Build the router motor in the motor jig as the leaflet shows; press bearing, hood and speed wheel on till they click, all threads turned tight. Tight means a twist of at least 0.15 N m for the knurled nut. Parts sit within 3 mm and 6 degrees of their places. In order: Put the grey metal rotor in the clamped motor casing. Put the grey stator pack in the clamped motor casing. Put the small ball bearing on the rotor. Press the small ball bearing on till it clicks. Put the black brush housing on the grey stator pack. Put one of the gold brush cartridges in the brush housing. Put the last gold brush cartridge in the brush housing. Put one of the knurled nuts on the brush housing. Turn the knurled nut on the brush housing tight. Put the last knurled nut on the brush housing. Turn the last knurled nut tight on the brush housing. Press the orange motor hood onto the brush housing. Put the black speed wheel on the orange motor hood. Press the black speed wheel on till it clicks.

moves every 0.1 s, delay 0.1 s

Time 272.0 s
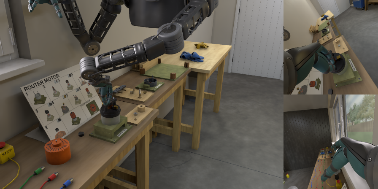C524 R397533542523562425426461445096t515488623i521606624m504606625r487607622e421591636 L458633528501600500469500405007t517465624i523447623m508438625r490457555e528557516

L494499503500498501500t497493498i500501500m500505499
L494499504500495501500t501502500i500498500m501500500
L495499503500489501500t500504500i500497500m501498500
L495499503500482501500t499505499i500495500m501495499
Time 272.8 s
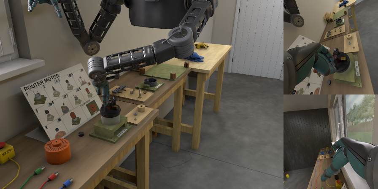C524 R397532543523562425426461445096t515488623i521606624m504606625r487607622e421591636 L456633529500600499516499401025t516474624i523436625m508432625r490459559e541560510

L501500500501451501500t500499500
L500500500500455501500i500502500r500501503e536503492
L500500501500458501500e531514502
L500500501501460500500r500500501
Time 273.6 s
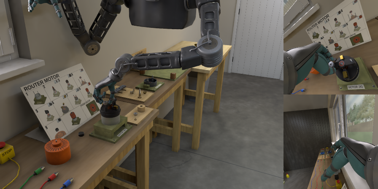C524 R397533542523562425426461445096t515488623i521606624m504606625r487607622e421591636 L456633529501600500599500489027t515474624i524433625m507432625r490460566e567569508

L499500499499450500500
L500500499499447500500
L500500499500446500500e476527537
L500500500500446500500
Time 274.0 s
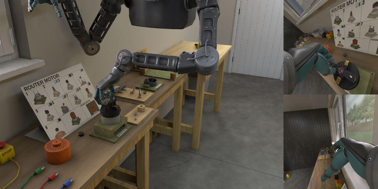C524 R397532542523562425426461445096t515488623i521606624m504606625r487607622e421591636 L456633528500600500582500557027t515474624i524433625m507432625r490460566e566583521

L500501499499446499500
L500501500499450499500e461511536
L500500501500460499500
L501500500500473499500e476498514
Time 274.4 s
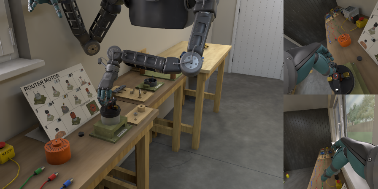C524 R397533543523562425426461445096t515488623i521606624m504606625r487607622e421591636 L456633528499600500520500598026t515474624i524433625m507432625r490460566e552590536

L500501501500487499500
hold
hold
hold
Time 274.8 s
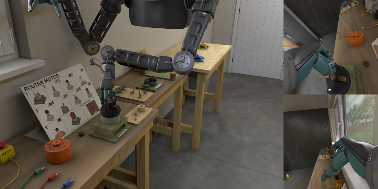C524 R397532542523562425426461445096t515488623i521606624m504606625r487607622e422590636 L456633528500600500495500600026t515474624i524433625m507432625r490460566e546590540

Lt500496500i500505500m500504500
L500501500
Lt500496500i500506500m500505500
Lt500496500i500506500m500505500
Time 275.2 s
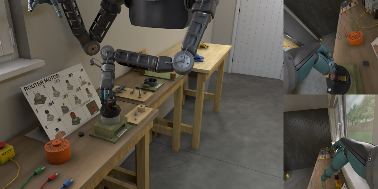C524 R397532543523562425426461445096t515488623i521606624m504606625r487607622e422590636 L456633528500600500495500600020t515471624i524437626m507436625r490460566e546590540

Lt500501500i500504500m500505500
Li500500499m500505500
L500501500t501492498i499505498m499502499
L500501501500501500500t502479493i498510496m499507496r500500497
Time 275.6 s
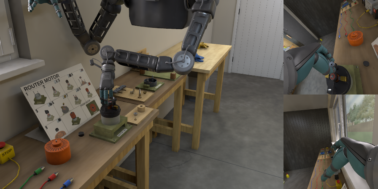C524 R397532542523562425426461445096t515488623i521606624m504606625r487607622e422590636 L456633528500600500495500600018t515472624i524439626m507440626r490460566e546590540

L500500501500508500500t503471489i498515495m499511494
L500500500500515500500t503477492i498513496m499509496r500500497
L500500500500519500500t503479493r500500497
L500500500500519500500t502478492i497513495m500510495e515496483
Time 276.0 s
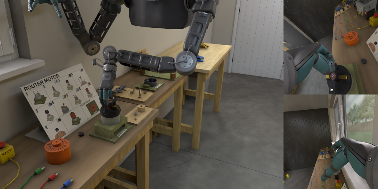C524 R397532543523562425426461445096t515488623i521606624m504606625r487607622e422590636 L456633529500600500510500599013t515468624i525440625m506440625r490460563e548590538

L500500500500519500500t502477491r500500497
L500500500500520500500t501477491i497514495r500499497
L500500500500520500500t500473489i497515494m500510495
L500500500500518500500t499471488i496517493m499511495r500499497
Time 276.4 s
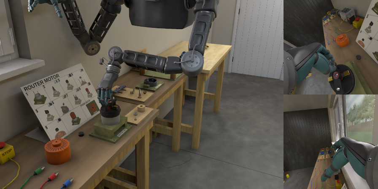C524 R397533542523562425426461445096t515488623i521606624m504606625r487607622e422590636 L457633528500600500538500593012t519467624i524440626m506442624r490459559e555588532

L499500500500511500500t497471488i496518493
L499500501500505500500r500499498
Lt495472487
hold
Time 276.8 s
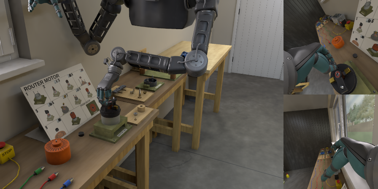C524 R397532542523562425426461445096t515488623i521606624m504606625r487607622e422590636 L456633528500600500550500586011t520466624i523439626m505443624r490458556e558587528

L499500500500501500500
L499500500500506500500t493473488r500499500
L500500500500511500500
L500500500500514500500
L500500500500514500500t492473488i497520492
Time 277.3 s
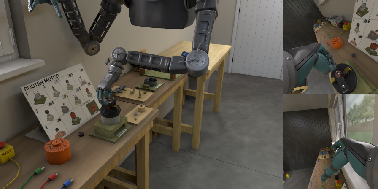C524 R397533542523562425426461445096t515488623i521606624m504606625r487607622e422590636 L456633528500600500557500582011t520466624i523439626m505443624r490457556e560586527

L500500500500509500500
Lt490473488m501509496
hold
hold
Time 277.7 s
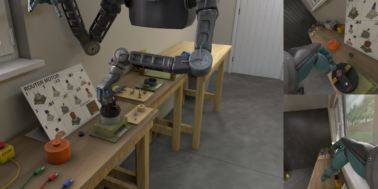C524 R397532542523562425426461445096t515488623i521606624m504606625r487607622e422590636 L456633528500600499567500575011t520466624i523439626m505443624r490457556e562585525

L499500501501507500500t489473487e503495493
L499500501500513500500
L500500501500515500500
L500500501500514500500t489472487m501508496
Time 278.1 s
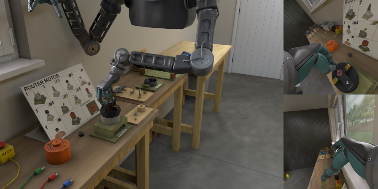C524 R397532542523562425426461445096t515488623i521606624m504606625r487607622e422590636 L456633528500600500573500569011t519467624i523439626m505443624r490457556e563584522

L500500501500509500500
Lt488472487i498520492
hold
hold
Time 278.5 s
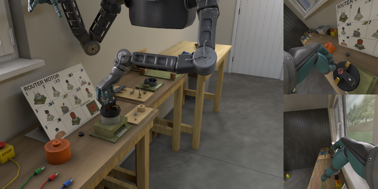C524 R397532542523562425426461445096t515488623i521606624m504606625r487607622e422590636 L457633528500600499580500559012t518467624i523438626m506442624r490457556e565582520

L499500504501501500500t504489496i497514495m499504498
Lt504509505i499502500m499501500
Lt504516507i500496501m500498501
Lt504518506i500494500m500497500
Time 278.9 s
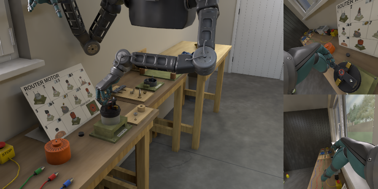C524 R397532542523562425426461445096t515488623i521606624m504606625r487607622e421590636 L456633527500600499581501559000t503449616i525442625m506443624r490457556e565582520

Lt504519505i500492500m500496499
Lt509527507i500491500m500491500r500502504
Lt513525506i499494500m500491501r500501505
Lt512516503m500493501r500501505
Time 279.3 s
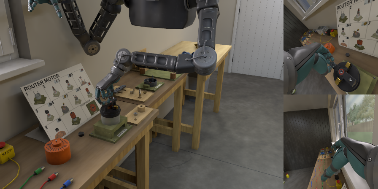C524 R397533542523562425426461445096t515488623i521606624m504606625r487607622e422590636 L456633528500600500581500558018t506468622i525433626m506437624r490457557e565582520

Lt504501501r500501505
Lt502496500m500499500r500501504
Lt499494500i500501500r500501504
Lt499495500
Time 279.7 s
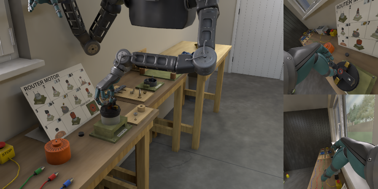C524 R397532543523562425426461445096t515488623i521606624m504606625r487607622e422590636 L456633528500600500581500559034t516479625i524430626m506430625r490459564e565582520

hold
hold
Lt500498499
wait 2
L500491500t500503500i500498500m500498500
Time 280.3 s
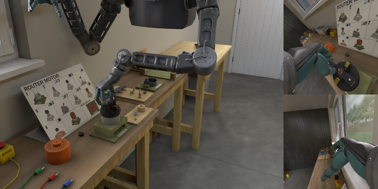C524 R397532542523562425426461445096t515488623i521606624m504606625r487607622e422590636 L456633528500600500581500559028t515474624i524431626m506431625r490459566e565582520

L501480501500501500500
L503467504500502500500e500491490
L507463509500505500500e502489488
L514475519500511500500
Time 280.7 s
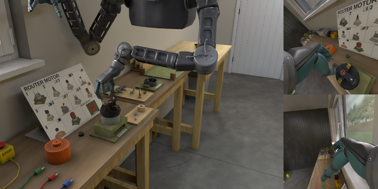C524 R397533543523562425426461445096t515488623i521606624m504606625r487607622e422591636 L457623530500600500582500557033t515477624i524429626m506429625r490459566e565580518

L522493529500515499500
L526504534500517499500
L525508534501518499500
L525509534501519500500t500501500e521497497
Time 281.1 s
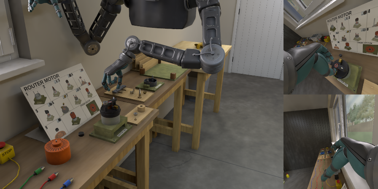C524 R397532543523562425426461445096t515488623i521606624m504606625r487607622e421590636 L466620542500600499593500538033t515477624i524429626m506429625r490459566e572578516

L525509534500518500500e519496497
L526509533500518500500
L525509533500518499500
L525509533501518499500
